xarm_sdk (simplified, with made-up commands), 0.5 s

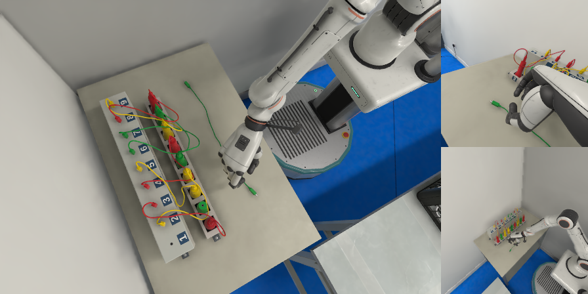R 647 191 71, -3 33 -94, 93 36 10, 8, tips 24 45 155, 25 88 157, 9 62 105, -14 57 94, -31 56 84. Base. Camera 849 273 891, -20 -25 -95, -89 45 7
arm.set_servo_cartesian([647.1, 190.6, 70.6, 173.8, -18.6, 113.4])
arm.set_gripper_position(53)
arm.move_thumb(24.4, 45.3, 154.9)
arm.move_index(24.8, 88.3, 156.8)
arm.move_middle(8.9, 61.8, 105.2)
arm.move_ring(-14.0, 57.5, 93.7)
arm.move_little(-30.6, 55.5, 84.4)
base.move(0.0, 0.0, 0.0)

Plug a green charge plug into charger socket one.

arm.set_servo_cartesian([641.2, 199.7, 40.1, 178.6, -26.4, 108.5])
arm.set_gripper_position(51)
arm.move_thumb(24.4, 45.4, 154.9)
arm.move_index(24.7, 88.5, 156.6)
arm.move_middle(8.8, 62.0, 105.5)
arm.move_ring(-14.1, 57.4, 93.0)
arm.move_little(-29.8, 55.6, 83.8)
base.move(0.0, -0.1, 0.0)
